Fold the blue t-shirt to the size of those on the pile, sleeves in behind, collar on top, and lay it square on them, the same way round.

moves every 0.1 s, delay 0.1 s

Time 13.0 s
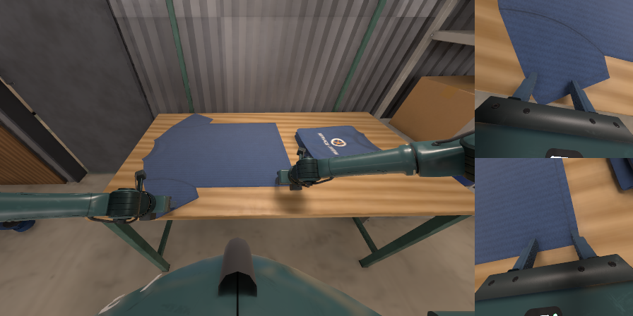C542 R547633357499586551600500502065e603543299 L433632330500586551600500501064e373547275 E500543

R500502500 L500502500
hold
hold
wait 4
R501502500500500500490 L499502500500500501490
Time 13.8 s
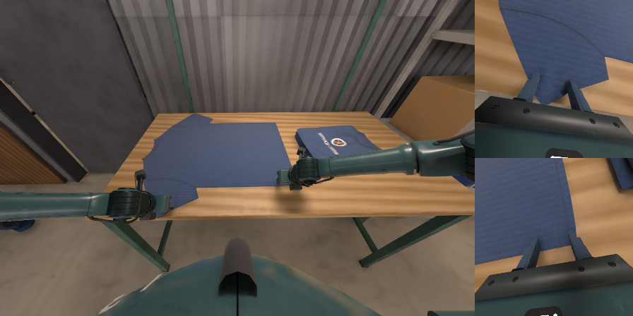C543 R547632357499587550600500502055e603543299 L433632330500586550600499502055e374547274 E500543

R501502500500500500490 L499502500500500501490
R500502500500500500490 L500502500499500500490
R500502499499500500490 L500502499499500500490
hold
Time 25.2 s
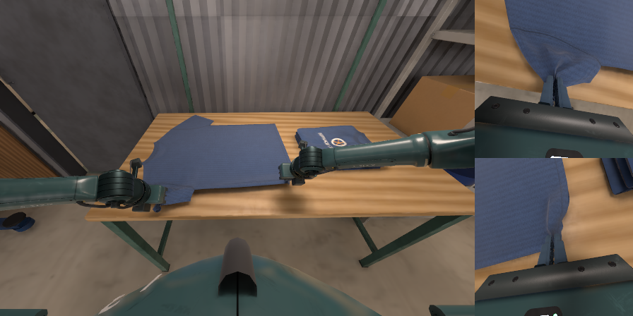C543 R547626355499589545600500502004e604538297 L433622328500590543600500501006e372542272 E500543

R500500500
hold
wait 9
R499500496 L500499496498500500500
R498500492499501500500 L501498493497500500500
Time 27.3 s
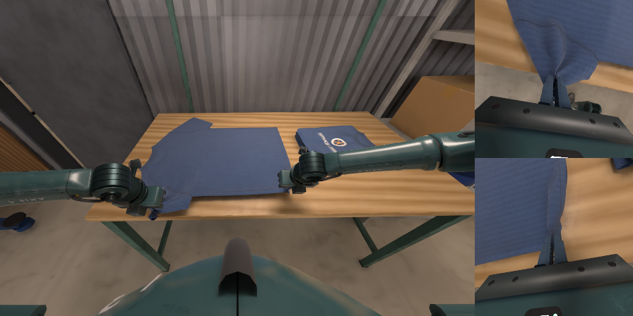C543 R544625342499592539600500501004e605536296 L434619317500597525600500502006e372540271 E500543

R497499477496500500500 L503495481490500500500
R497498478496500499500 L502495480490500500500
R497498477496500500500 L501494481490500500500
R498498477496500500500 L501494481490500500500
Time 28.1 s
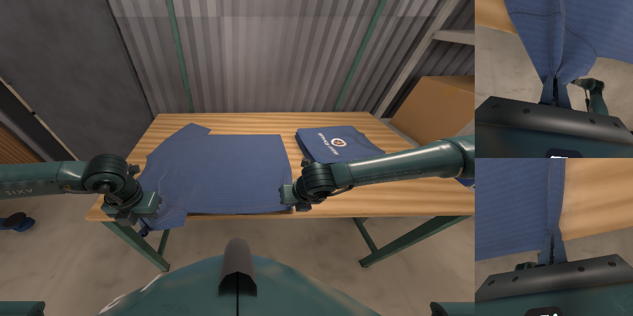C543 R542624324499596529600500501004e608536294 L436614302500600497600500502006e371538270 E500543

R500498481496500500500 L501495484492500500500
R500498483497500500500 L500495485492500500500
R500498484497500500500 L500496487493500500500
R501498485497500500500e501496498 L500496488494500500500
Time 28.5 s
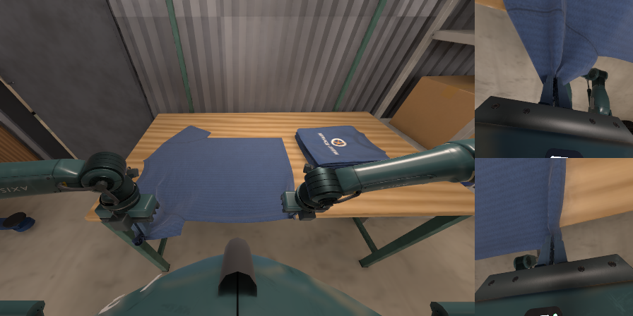C543 R542623316499597524600500501004e609535292 L436612295500599486600500502006e371538270 E500543

R501498488 L500497490495500500500e500496500
R500499490498500500500 L500497491495500500500
R500499494
hold
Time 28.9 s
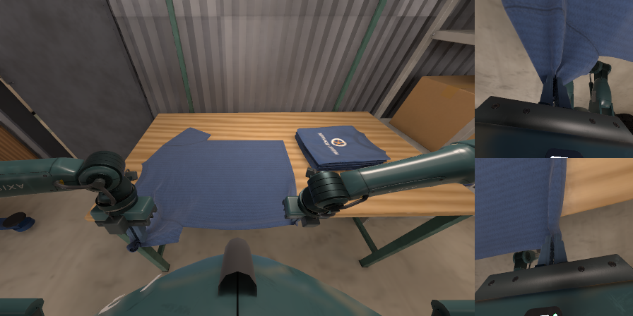C543 R542622311500598521600500501004e610534292 L436611291500598479600500502006e371537270 E500543

hold
hold
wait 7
R500498502498500500500 L500495503
R500495504496500500500 L500489508
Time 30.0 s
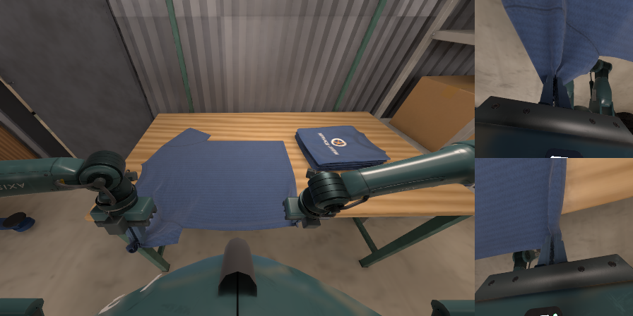C543 R542622311500598520600500501004e610534292 L436611291500598479600500502006e371536270 E500543

R500493506495499500500 L500485512499500499500
R500492507495499500500 L499484513498500500500
R500491508494500499500 L499483515498500500500
R500490509493500500500 L500481517
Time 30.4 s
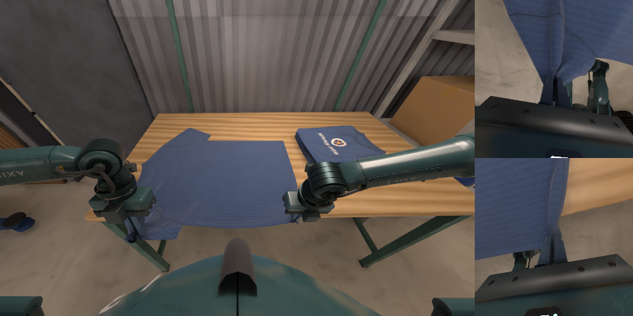C543 R543619314500599513600500502004e609531292 L436604296500597477600500502006e372534272 E500543

R500491511492500500500 L500482519498500500500
R500491511491500500500 L500482521
R500492512491500500500 L500485523498500500500
R499493513490500500500 L500487525498500500500
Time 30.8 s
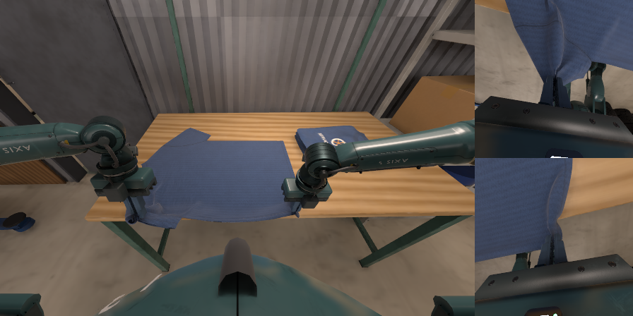C543 R542615318500600501600500502004e607529294 L436597304500597475600500502006e375531276 E500543

R500495514490500500500 L499489527497500500500e512492516
R500496514489500500500 L499490528496500500500e513492517
R500496515489500500500 L499491529496500500500e514495518
R499497515489500500500 L500493529496500500500e516496519
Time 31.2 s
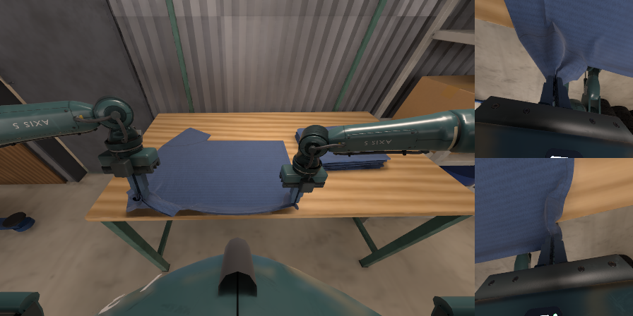C543 R542613324500599486600500502004e603530298 L436592316501596470600500502006e380529283 E500543

R499498515490500500500 L500495529496500500500
R500499515490500500500 L500497529497500500500
R500499514490500500500 L499499527497500500500
R500500514491500500500 L499501525496500500500
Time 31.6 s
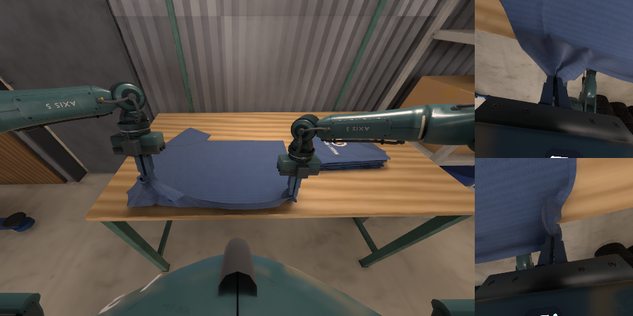C543 R542612330500596471600500502004e596533302 L436590328501594465600500502006e387528291 E500543

R500502513492500499500 L500502524496500500500
R500502513492500499500 L500503522497500500500
R500503511493500500500 L500504520498500500500
R500502510494500500500 L499504518498500500500
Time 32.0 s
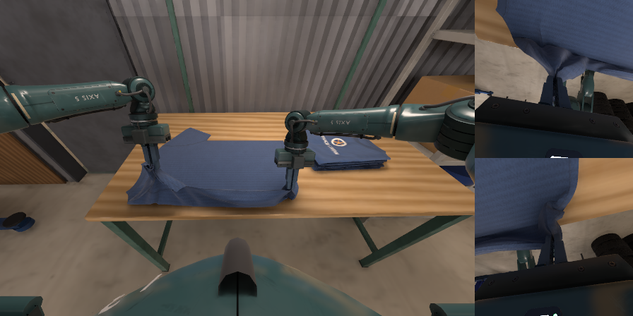C543 R542613335501591460600500502004e590536306 L435591337501592460600500502006e395530298 E500543

R500503508495500500500 L500504515498500500500
R499502507496500500500 L500504512
R500502504 L500503507
R500500502499500500500 L500501503500500500500
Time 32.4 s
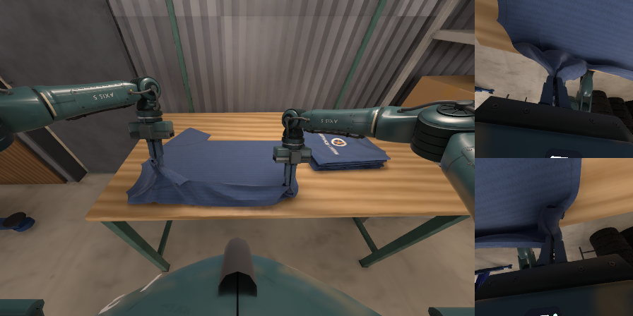C543 R542614339501589453600500502004e585539308 L435593343501591458600500502006e399532301 E500543

L500500500
hold
hold
hold
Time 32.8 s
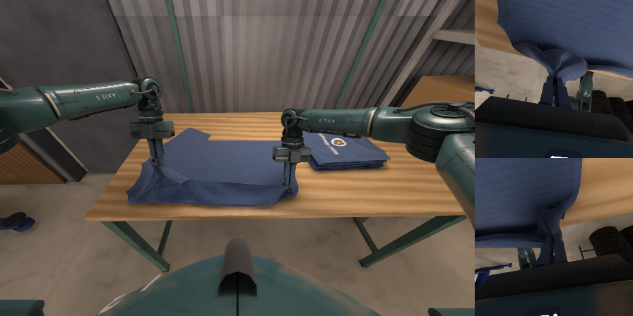C543 R542614339501588453600500502004e585539308 L435593344501591458600500502006e399532301 E500543

hold
hold
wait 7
R500500499
R500500497 L500500498 B502500500
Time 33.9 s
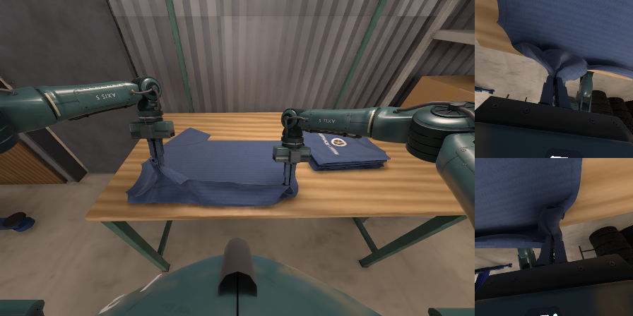C543 R542614339501588453600500502004e585539308 L435593344501591458600500502006e399532301 E500543

R500500496 L500500496 B504500500
R500500495 L500500495 B506500500
R500501493e503496499 L500500493 B507500500
R500500491 L499500491 B509500500
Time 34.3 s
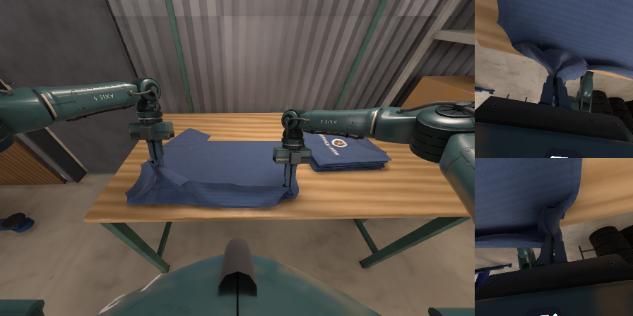C543 R542614337501588453600500502004e587538308 L435593341501591458600500502006e398531300 E500543

R500500490 L499500490 B510500500
R500501489 L500500489 B511500500
R500501488 L500500488 B512500500
R500500487 L500500487 B514500500
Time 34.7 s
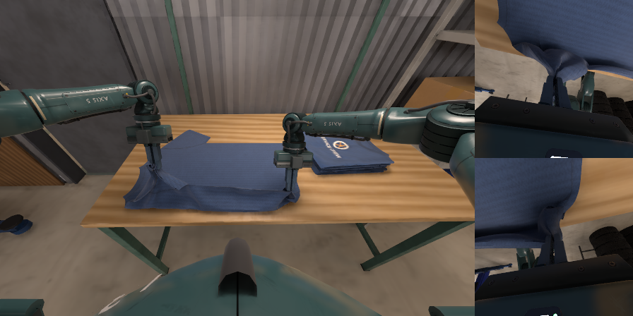C543 R542614332501588453600500502004e589537306 L435593337501591458600500502006e394531298 E500543

R500499486 L500500486e493495494 B515500500
R500500485 L500500486 B515500500
R500500484 L500499484 B516500500
R500500484 L500500484 B517500500
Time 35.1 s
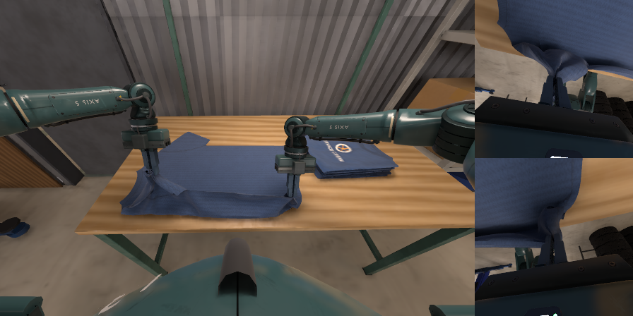C543 R542614326501588453600500502004e593536304 L435593331501591458600500502006e390530294 E500543

R500500483 L500500484 B517500500
R500500483 L500500483 B517500500
R500500483e506495496 L500499482 B517500500
R500500483 L500500483 B518500500
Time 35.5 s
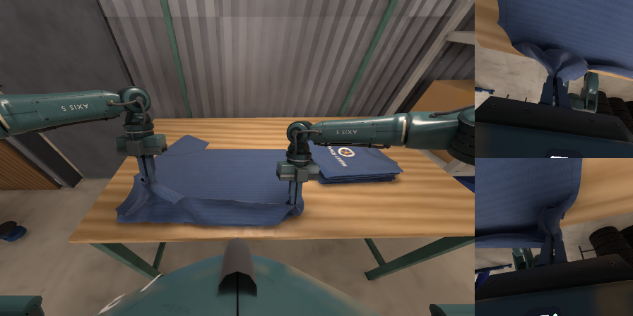C543 R542614319501588453600500502004e597535302 L435593324501591458600500502006e386530291 E500543

R500500483 L500501484 B517500500
R500500484 L500500484 B517500500
R500500484 L500499484 B516500501
R500500485 L500500485 B515500501
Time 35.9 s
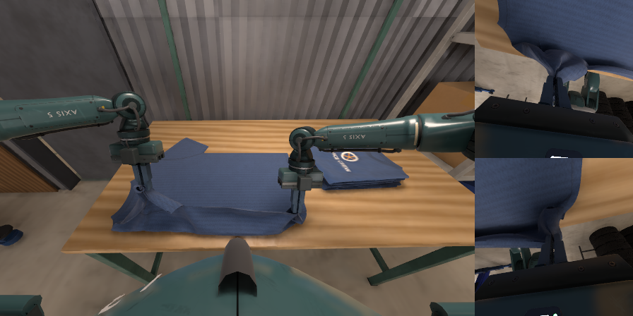C543 R542614312501588453600500502004e600534300 L435593317501591458600500502006e383530287 E500543

R500500486 L500500486 B515500500
R500500486 L500500486 B514500500
R500500488 L500500488 B513500500
R500500488 L500500489 B511500500
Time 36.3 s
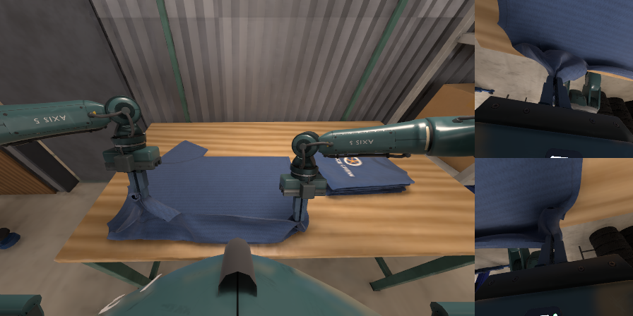C543 R542614306501588453600500502004e602534298 L435593311501591458600500502006e380531284 E500543

R500500490 L500499490 B510500500
R500500492 L500500491 B509500500
R500500493 L500500493 B507500500
R500500495 L500500495 B506500500
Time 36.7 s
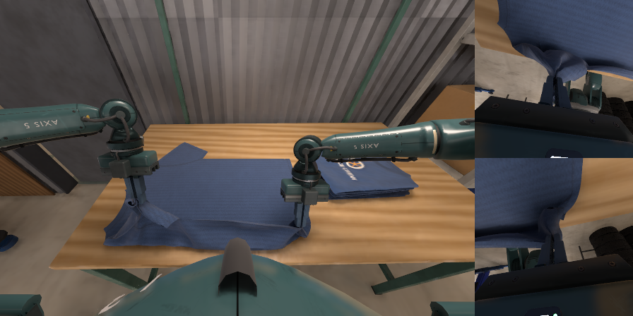C543 R542614302501588453600500502004e604534297 L435593307501591458600500502006e379531282 E500543

R500500496 L500500496 B504500500
R500500497 B503500500
L500500499
hold
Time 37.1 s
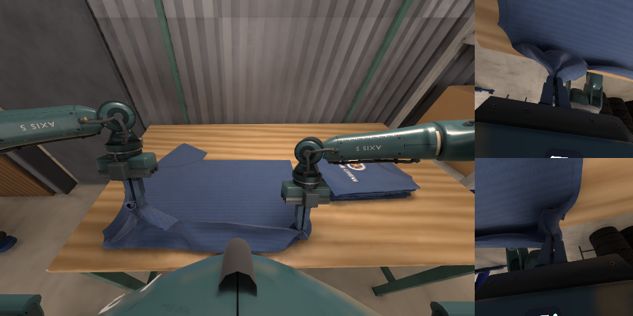C543 R542614301501588453600500502004e604534297 L435593306501591458600500502006e378531281 E500543

hold
hold
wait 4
L500500501
R500501502499500500500 L500502505
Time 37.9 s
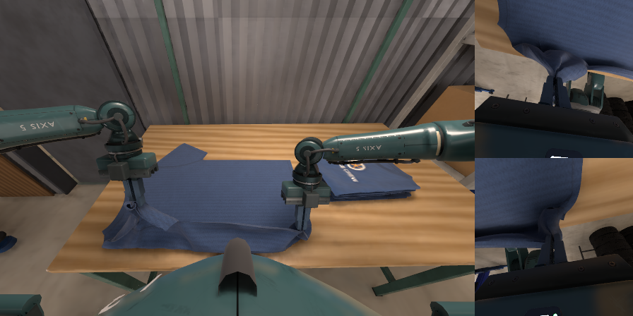C543 R542614301501588453600500502004e604534297 L435593306501591458600500502006e378531281 E500543

R501501504497500500500 L500504510499500500500
R501502506496500500500 L499507514
R501503507496500500500 L499508516499500500500
R501504507495500500500 L499510517498500500500
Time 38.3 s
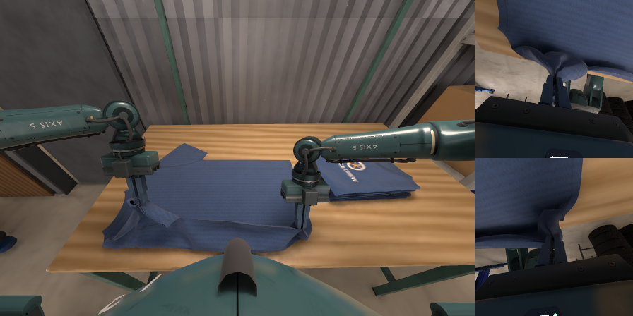C543 R542615303501586449600500502004e602536298 L435595311501590457600500502006e381532284 E500543

R502504508494500500500 L500511519
R502505508494500500500 L500513520498501500500
R502506508494500500500 L499514520
R503507509493500500500 L499516519498500500500
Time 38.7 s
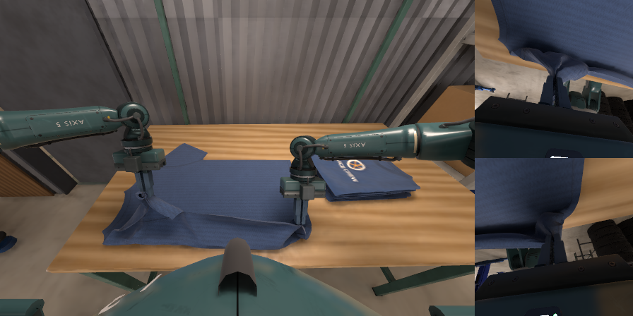C543 R543616306501582443600500502004e599539301 L435600319501589454600500501006e385534290 E500543

R503508509493500500500 L499518519498500500500
R503508508493500500500 L499519518498500500500
R503508507493500499500 L499520517498500500500
R502508507494500499500 L499521515
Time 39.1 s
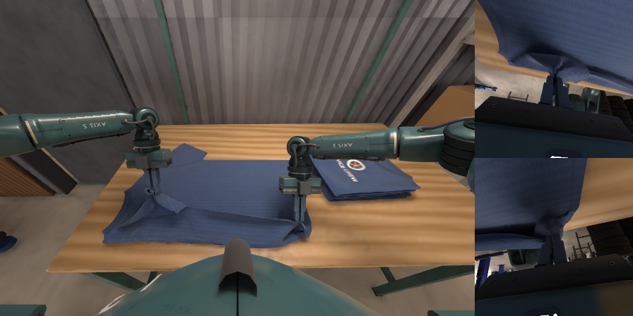C543 R544620310501575434600500501004e595543304 L434607326501587451600500502006e391539296 E500543

R502509506494500500500 L499522514498500501500e515509511
R502510506494500500500 L498521513e516509512
R502510505495500500500 L499520511498500500500
R502509504496500500500 L499519509
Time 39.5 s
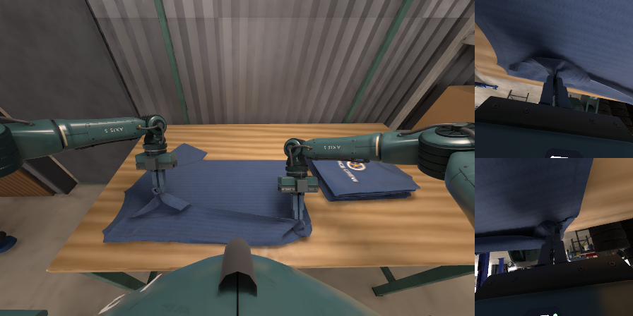C543 R545624312501569428600500501004e590548306 L434616332500586449600500501006e397543301 E500543

R502508504496500500500 L500518508499500500500
R502507503496500500500 L500515507
R501506502497500500500 L500513505499500500500
R501503501 L499508502
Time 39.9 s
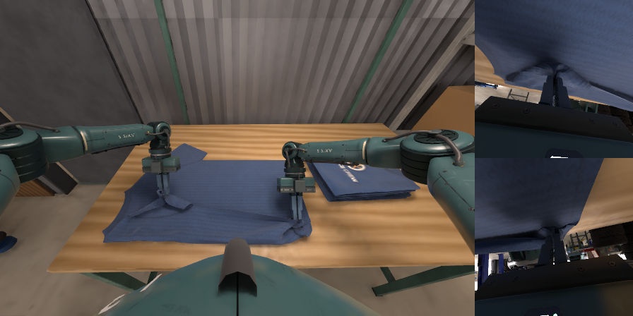C543 R546627314501565424600500501004e587552307 L434624335501585447600500502006e402548303 E500543

hold
hold
hold
hold
